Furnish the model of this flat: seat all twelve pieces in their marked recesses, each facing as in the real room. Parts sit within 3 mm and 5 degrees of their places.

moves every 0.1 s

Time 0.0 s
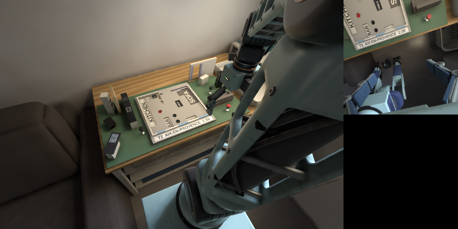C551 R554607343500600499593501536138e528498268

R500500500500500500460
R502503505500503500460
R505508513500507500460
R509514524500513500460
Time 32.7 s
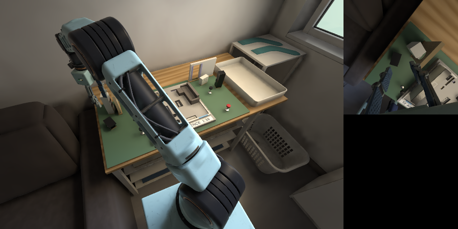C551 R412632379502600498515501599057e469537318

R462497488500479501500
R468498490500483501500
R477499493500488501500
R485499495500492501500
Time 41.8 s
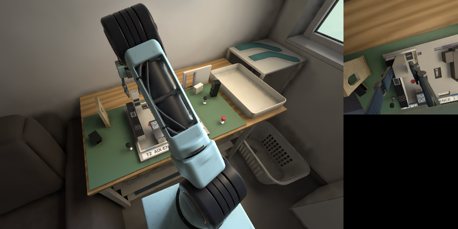C551 R451640400500600499591501540052e482533326

R500484500
R495476495500499500500
R486475485500497500500
R476482474500495500513
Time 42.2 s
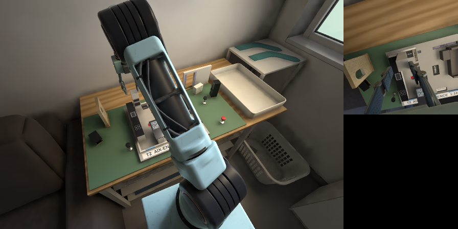C551 R448631397500600499591501542052e482529323

R468494467500493499500
R464503463500492499500
R463506462500492500500
R463505461500492500500
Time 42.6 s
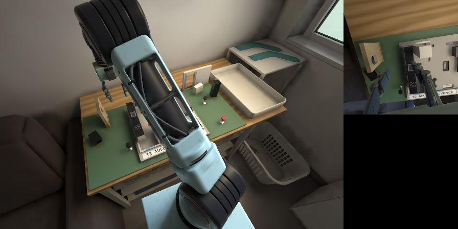C551 R433630382500600499585500552065e478525314

R464505462500493500500
R463508461499492500500e483501483
R464510462499492500500
R465515464500493500500
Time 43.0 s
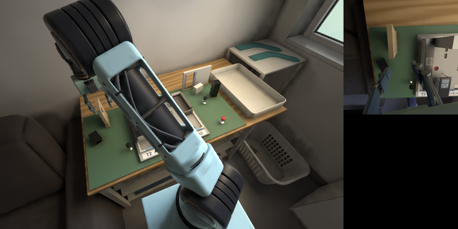C551 R417634365501600499579500562065e471526307

R466521465500493500500
R470529468500493500500
R475536475500495500500
R482537482499497501500
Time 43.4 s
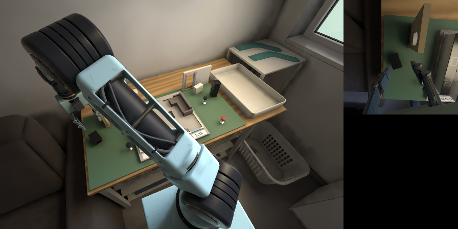C551 R405646352502600500573499569065e463531304

R489535489499498501500
R495529495
R498521498
R499512499
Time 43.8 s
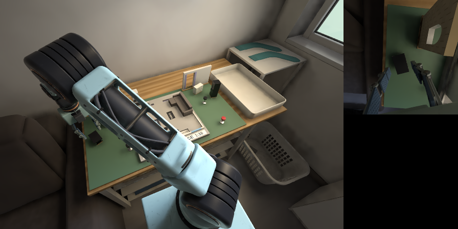C551 R401659349501600499571500570065e458538305

R500505500
R501501500500499500500
hold
R500500501
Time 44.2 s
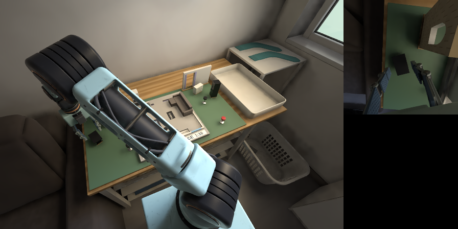C551 R401660348501600499571500571065e458538305

hold
R500500500
R500503499
R501508499
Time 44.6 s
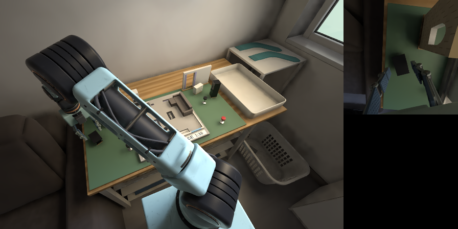C551 R401660349501600499571500571065e457539305

R501514499
R500517500
R500516500
R500514500
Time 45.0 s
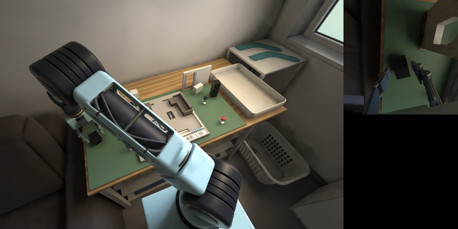C551 R402667348501600499571500571065e456542307

R500509500
R500505500
hold
hold
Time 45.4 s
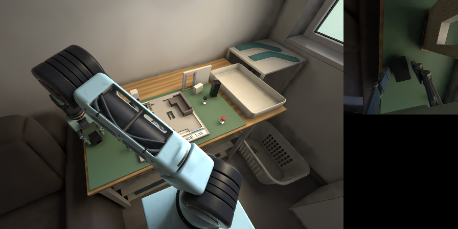C551 R402670348501600499571500571065e455544307

R500500500500500500460
R500500500500500500460
R500500500500500500460
R500500500500500500460
